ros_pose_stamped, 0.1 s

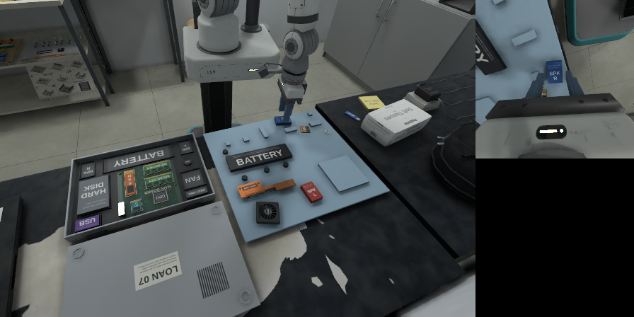R 367 175 54, 0 -1 -100, -100 6 0, 44. Base. Camera 942 -93 536, -64 13 -76, 17 99 3
pose: {position: {x: 0.3666, y: 0.1751, z: 0.0541}, orientation: {x: 0.685, y: -0.729, z: 0.002, w: 0.001}}
gripper: {position: 0.0440}
base: {forward: 0.0000, left: 0.0000, turn_left: 0.000}

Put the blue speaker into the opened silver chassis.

pose: {position: {x: 0.3666, y: 0.1771, z: 0.0503}, orientation: {x: 0.684, y: -0.730, z: 0.003, w: 0.001}}
base: {forward: 0.0000, left: 0.0000, turn_left: -0.001}
